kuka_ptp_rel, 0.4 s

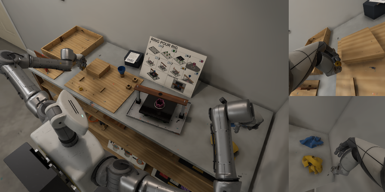R joints 62 96 -31 111 80 -93 58, 567 -519 1203, 1 0 -100, 89 -45 1, 46, tips 14 20 134, 25 82 135, 6 82 135, -11 43 71. L joints 90 107 -116 116 51 -42 79, 544 602 922, 0 0 -100, -88 -48 0, 18, tips 16 -35 134, 26 -69 135, 7 -70 135, -11 -46 60. Torso joints 647. Base. Camera -76 -501 2002, 49 41 -77, 63 -77 0

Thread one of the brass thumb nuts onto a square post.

R: PTP_REL {A1 0.05, A2 -0.11, A3 -0.04, A4 -0.07, A5 -0.07, A6 -0.06, A7 -0.02}
R: GRIP(45.6)
L: PTP_REL {A1 2.29, A2 -1.75, A3 4.11, A4 4.29, A5 3.37, A6 -4.35, A7 -3.06}
L: GRIP(3.3)
L: SET_middle({middle_x -1.0, middle_y 1.1, middle_z -0.5})
